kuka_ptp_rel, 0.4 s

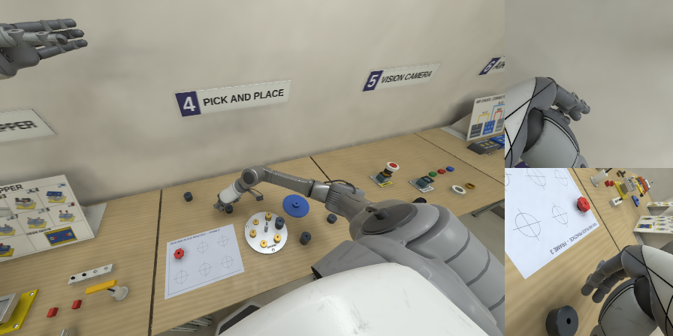R joints 24 41 -38 85 -104 51 103, 571 -158 59, 32 -1 -95, 1 100 0, 53, tips 13 16 134, 26 86 136, 7 86 135, -11 43 71. L joints 58 47 -20 109 76 -37 99, 695 77 713, -6 -99 9, -100 7 1, 104, tips 9 10 133, 25 -112 135, 7 -113 135, -11 -113 131. Torso joints 900. Camera 128 -40 761, 61 -35 -71, -49 -87 0

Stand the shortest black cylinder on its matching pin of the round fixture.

R: PTP_REL {A1 0.05, A2 -0.38, A3 -0.10, A4 -0.68, A5 0.03, A6 -0.18, A7 -0.47}
R: GRIP(52.8)
R: SET_thumb({thumb_x -0.2, thumb_y 1.2, thumb_z 0.0})
R: SET_index({index_x 0.0, index_y -1.1, index_z 0.0})
R: SET_middle({middle_x 0.0, middle_y -1.0, middle_z 0.0})
L: PTP_REL {A1 0.01, A2 0.00, A3 0.00, A4 -0.06, A5 0.07, A6 0.01, A7 -0.07}
